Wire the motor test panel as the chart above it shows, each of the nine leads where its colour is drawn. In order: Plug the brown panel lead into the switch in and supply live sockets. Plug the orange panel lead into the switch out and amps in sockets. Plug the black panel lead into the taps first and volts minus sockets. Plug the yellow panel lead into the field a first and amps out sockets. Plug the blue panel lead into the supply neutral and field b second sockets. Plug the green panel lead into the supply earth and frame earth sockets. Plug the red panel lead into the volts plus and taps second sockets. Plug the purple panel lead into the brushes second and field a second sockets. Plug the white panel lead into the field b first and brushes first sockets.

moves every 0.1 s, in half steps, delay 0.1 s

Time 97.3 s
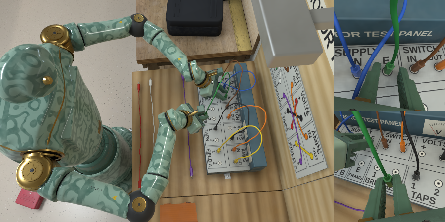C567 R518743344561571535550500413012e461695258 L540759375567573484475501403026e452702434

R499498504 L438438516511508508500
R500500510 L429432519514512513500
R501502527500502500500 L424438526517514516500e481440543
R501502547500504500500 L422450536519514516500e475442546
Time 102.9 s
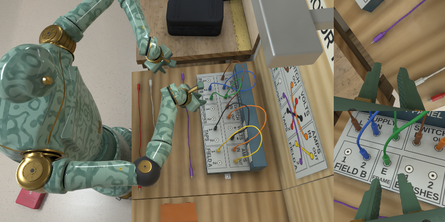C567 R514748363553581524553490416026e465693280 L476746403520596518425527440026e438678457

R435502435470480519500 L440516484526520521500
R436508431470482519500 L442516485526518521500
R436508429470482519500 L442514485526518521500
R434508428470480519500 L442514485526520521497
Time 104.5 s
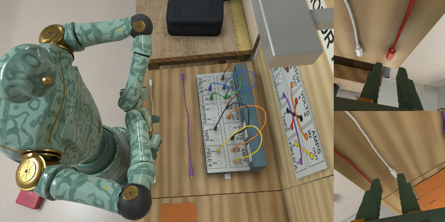C567 R459753302507591458596482478023e461672260 L442767394497570571400500496023e460686411

R447510439470482517500
R455520449472482517500 L498500500
R470534466474484517500
R485546481477486516500
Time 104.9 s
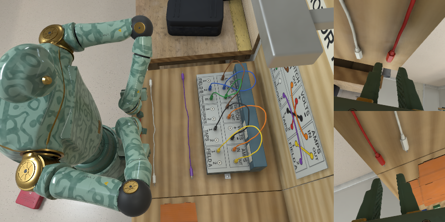C567 R448756290504580441599491494023e463675265 L442768394497571571400500496023e460686411

R494546491479488512500
R496538497484490509500e510544534
R498524500491494504500
R498512500496496501500
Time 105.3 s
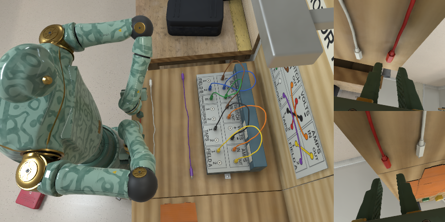C567 R447765288502571430600500503023e465683273 L442768395497571571400500496023e460686411

hold
R500500500
hold
hold
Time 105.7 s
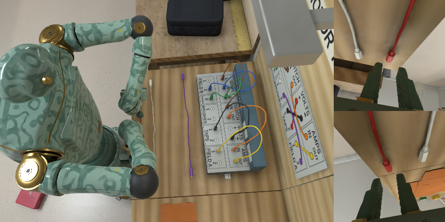C567 R447766288503571429600500504023e465684273 L442768394497571571400500496023e460686411

R499510494 L498508508
R498520487 L499520516
R499530482 L500530520
R498534479500502500500 L500534520
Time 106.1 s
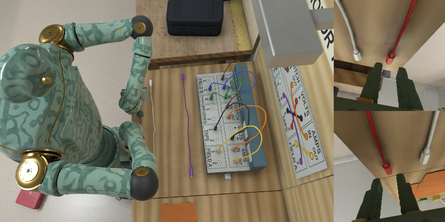C567 R447770286503571429600500504023e465687271 L442771397497571571400500496023e460689414

R499528484 L499526516
R500516490 L498514510
R499508496 L497506506
L498502502
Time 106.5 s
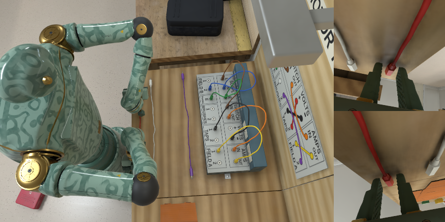C567 R447775283502571429600500503023e464691269 L442776400497571571400500496023e459692416

R498500500 L500500500
R498500500502500500477 L500500500500500500477
hold
hold
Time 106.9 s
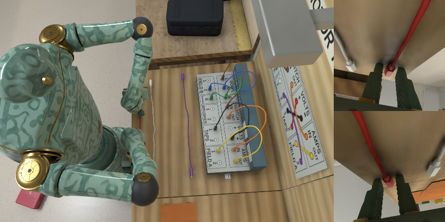C567 R447775283503571430600500503012e464691269 L441776400497571571400500496012e459692416

hold
hold
hold
R499490504502502498500 L501488496496498497500
R501476506507504495500 L502474492491494494500
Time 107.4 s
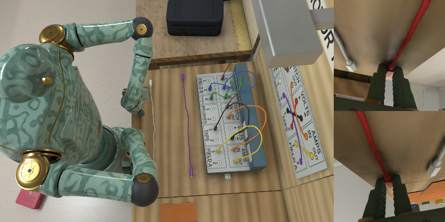C567 R447774283502571430600499503012e464690269 L442775400497571570400501495012e459691416

R500458512514508492500 L501456486486490489500e497462528
R501444516520512490500 L504440480480488486500e492450531
R507440518523514488500 L515434474479486484500e490442539
R517440520523514486500 L528436469477482483500
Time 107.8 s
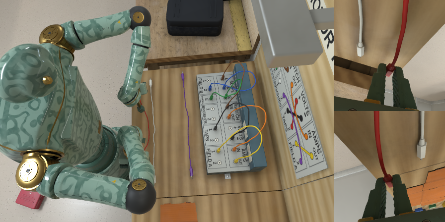C567 R448763287503580441600492494012e462679261 L443763395499581559401509486012e458681423

R527442517523516486500e476460442 L548444462475482483500
R538444515525516487500e471468437 L565448458473482483500
R544450513527516487500 L576452454471482480500
R548450513527516485500 L579454452471482480500
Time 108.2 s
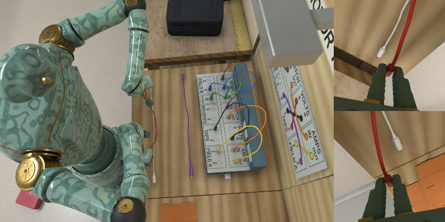C567 R455751290506590457597485480012e456672248 L457752386504591542407518469012e455673430

R550448514525516485500 L580452452473482481500
R548448515525516485500 L580452452474482479500
R548448515525516485500 L580462452472484478500
R550450514527516485500 L580474452471482480500
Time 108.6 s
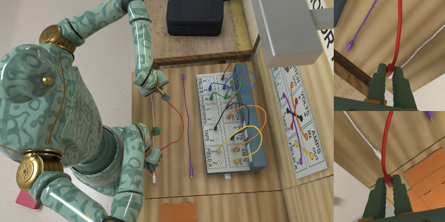C567 R466740293512596474591479465012e450668239 L475742376513596524415523453012e454671431

R552458514527516485500 L580488452471482480500
R554468517528516483500 L581498448472482478500
R555482519526514483500 L583504449472482478500
R560494518525514485500 L586506447471482480500e512548482
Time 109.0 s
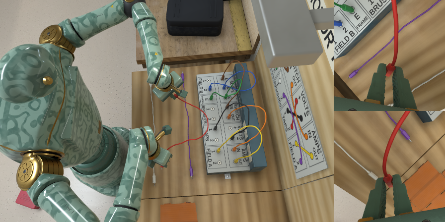C567 R478733297522597493584477450012e445670233 L493741365525597506427523436012e455677429

R562504518527516485500 L585508449471484480500
R563506520527516485500 L583508449472482478500
R563506520528516483500 L583508449472482478500
R563506520528516483500 L583506449472482478500
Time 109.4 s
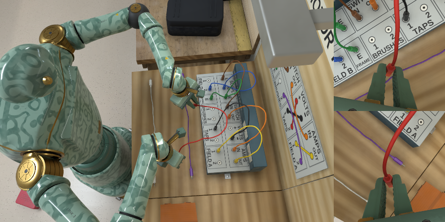C567 R492733301533594509574480436012e445676231 L512742354539591491440518422012e458686423

R562508518527516485500 L583508451472482478500
R562506518527516485500 L578510454474484479500
R561508520528516483500 L569518460477486481500
R557510519528516483500 L561526467479488484500
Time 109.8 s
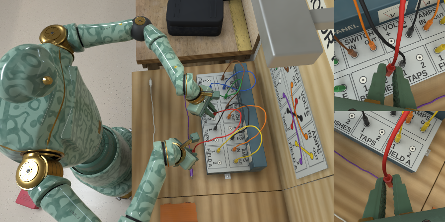C567 R507735305545587522564487424012e446683230 L530744345554582480452510413012e459694415

R552518516528516483500 L554534474480488486500
R546526513527516485500 L547536479484490487500
R537530511525514487500 L540534481486492489500
R525528509521510488500 L534530484487492491500
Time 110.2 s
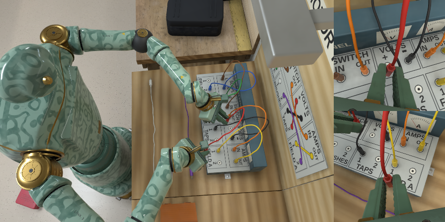C567 R517740308557575533553496415012e446692230 L541751340562574475460502408012e459702407

R513520507514506492500 L520522490493494493500
R506512503507504495500 L509512494497498495500
hold
hold
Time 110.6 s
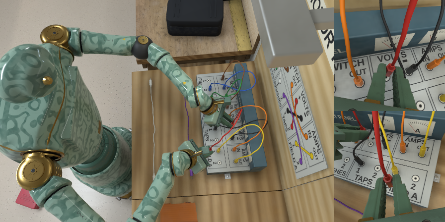C567 R520743308562570535550500414012e445696230 L544754339565571474463500407012e458705404

R498500502502500500500
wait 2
R500498500
L498500500
L498502500
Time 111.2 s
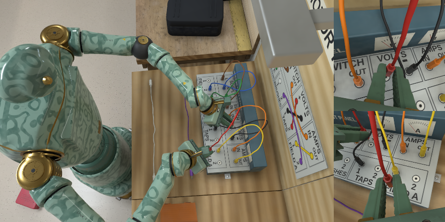C567 R520743308561570536550500414012e445696230 L544755338565571474462500407012e458705404

L500506500
L500508500
L498510498
L498514500
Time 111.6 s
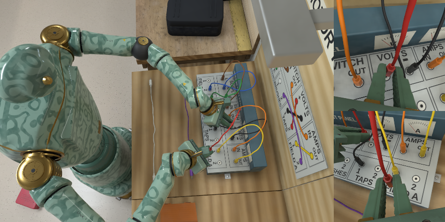C567 R520743308561570536550500414012e445696230 L544756338565571474462500407012e458706404

L500516500
L500520500
L498522500500500502500e499504494
L498528500
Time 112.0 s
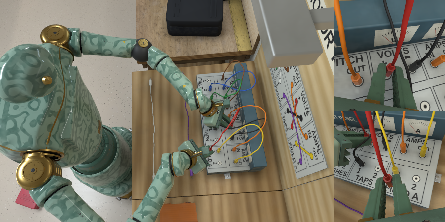C567 R519743308561570536550500414012e445696230 L544760338566571474463500407012e458707403

L498530500
L498532500501500504500
L498532500
L498526500
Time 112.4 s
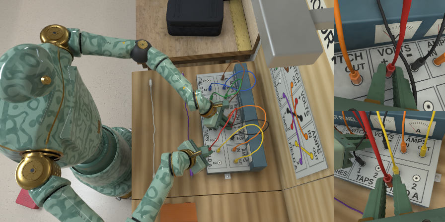C567 R519743309561570536550500414012e445696230 L544762338566570473463500407012e458708402

hold
hold
L498514500
L498504500
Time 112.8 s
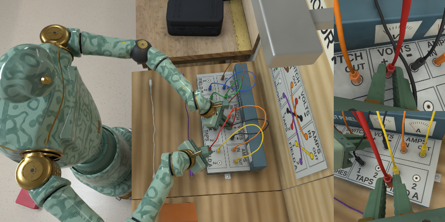C567 R519743308561570536550500414012e445696230 L544762338566570473463500407012e458708403

L498502500
L498500498501500504514
R498498500
hold
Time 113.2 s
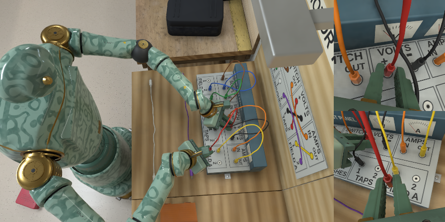C567 R520743308561570536550500414012e445696230 L544762338564572474462500407026e458708402

L500498500500500500500
L498498502
L491492504
L482480507502500500500
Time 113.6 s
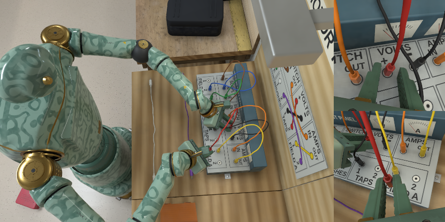C567 R520743308561570536550500414012e445696230 L543761339564572474462500407026e458708403

L467464512506502503500
L451450519507506505500
L440438525511508508500e503454558
R500500502 L431432529516510511500e502442555
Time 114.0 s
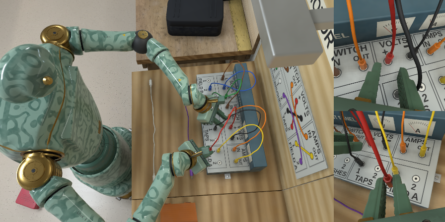C567 R520743308561570536550500414012e445696230 L534751342561575475459503409026e458701414

R500502510498506500500 L426438535520512514500e498444551
R502502523500512500500 L423450542521514516500e494448550
R506504542500520500500 L422472556525516517500e490454551
R510510553500524500500 L420492566527518519500
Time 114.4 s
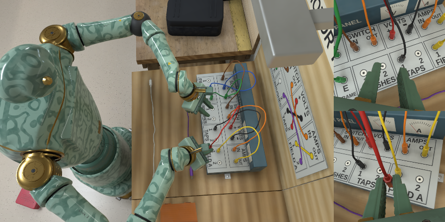C567 R520744313564570531543500410012e449697235 L517741352551584482449513415026e457690426

R519520550500522500500 L417502572526518521500
R527526540500516500500 L419508572527518519500
R532528526500508500500 L434508558523514517500
R530526514 L453504544518510514500
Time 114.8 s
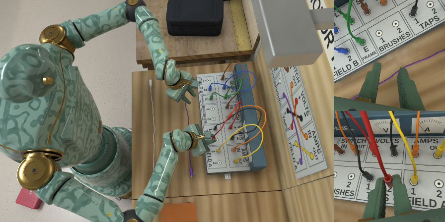C567 R526749322567571522531500405012e455702247 L501741366537592493437520425026e453685436

R521520506e508504520 L473502525511506508500
R511512504 L488502510505502505500
hold
hold
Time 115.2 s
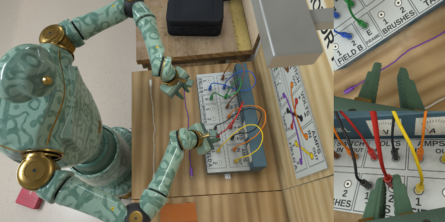C567 R530752323567570522531500405012e457702250 L497742369533594496434521428026e452683438

hold
hold
R498502500
R500506500498500500500
R500510500
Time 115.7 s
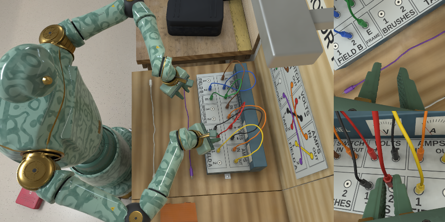C567 R530753323567571522531500405012e457703250 L497742369533594497434521428026e452683438

R498514502
R498516502
R498514500
R498516500
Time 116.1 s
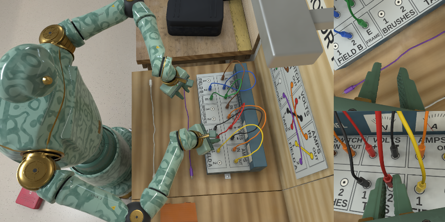C567 R530756324567571522531500405012e456705250 L497742369533594497434521428026e452683438

R498522500
R498528498498502502500
R498532498
R498530498497500504500
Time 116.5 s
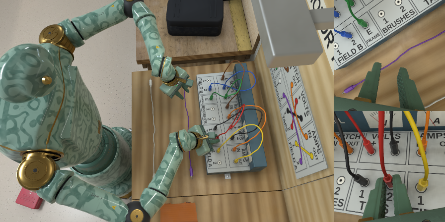C567 R529759324568570522531499405012e456707251 L497742369533594497434521428026e452683438

R501532496
R501534496
hold
hold
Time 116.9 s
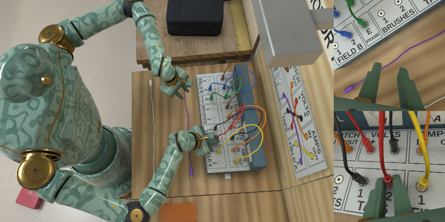C567 R529760324569569522531499405012e456708251 L497742369533594497434521428026e452683438

hold
R501514496
R499504496
R498502498
R498502498499500504514
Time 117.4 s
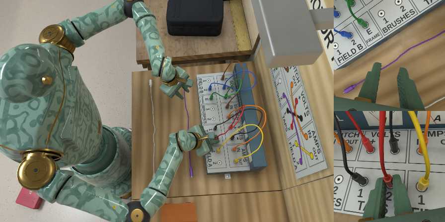C567 R529760324568570522531499405012e456707251 L498742370533594497434521428026e452683438

hold
hold
R500498500
R498496500
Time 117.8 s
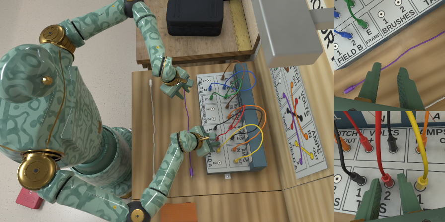C567 R529760323567571522531500405026e456707251 L498742369533594497434521428026e452683438

R490490498498500500500 L498502508504504503500
R483482495496498501500 L497506516509508506500
R469466490493496505500e498470479 L495510526516512511500
R456454485491492506500e497458473 L493512535522516514500
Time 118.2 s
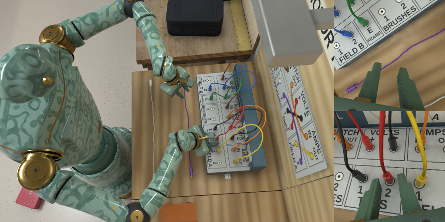C567 R527758323566572521532498405026e456704248 L497743372530595500430522431026e452683438

R448454482486488511500 L494514542525518517500
R448460482479484514500 L493516546527520519500
R459474482476480518500 L495516548527520519500
R470488484474478519500 L495516548527520517500
